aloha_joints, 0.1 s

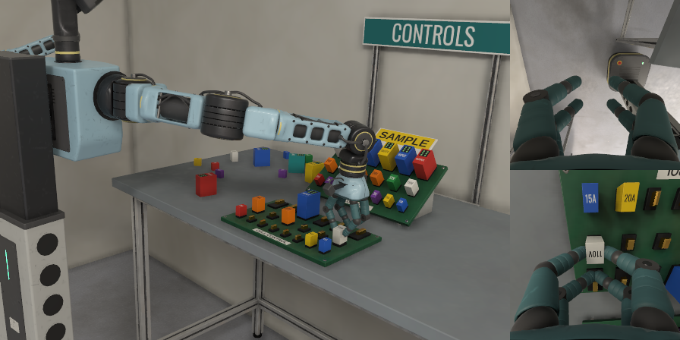R joints 87 92 -99 60 99 -81 -115, 326 -682 54, 1 5 -100, 14 99 5, 15, tips 18 -15 130, 19 16 130, -19 5 127, -19 -5 126. L joints 112 100 -86 132 -75 112 -56, 297 378 221, 0 0 -100, 0 -100 0, 34, tips 19 25 131, 19 -25 131, -19 -25 131, -19 25 131. Torso joints 702. Base. Camera -735 -1256 541, 75 60 -28, 63 -77 2
[1.956, 1.749, -1.504, 2.298, -1.314, 1.946, -0.976, 0.31, 0.019, 0.025, 0.131, 0.019, -0.025, 0.131, -0.019, -0.025, 0.131, -0.019, 0.025, 0.131, 1.513, 1.608, -1.727, 1.053, 1.727, -1.406, -2.007, 0.13, 0.018, -0.015, 0.130, 0.019, 0.016, 0.130, -0.019, 0.005, 0.127, -0.019, -0.005, 0.126, 0.702, 0.000, 0.000, 0.000]

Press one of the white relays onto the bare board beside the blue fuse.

[1.957, 1.744, -1.502, 2.297, -1.311, 1.950, -0.971, 0.31, 0.019, 0.025, 0.131, 0.019, -0.025, 0.131, -0.019, -0.025, 0.131, -0.019, 0.025, 0.131, 1.500, 1.606, -1.742, 1.050, 1.748, -1.384, -2.011, 0.00, 0.018, 0.013, 0.115, 0.019, -0.023, 0.105, -0.019, -0.022, 0.106, -0.019, 0.022, 0.107, 0.701, 0.000, 0.000, 0.001]
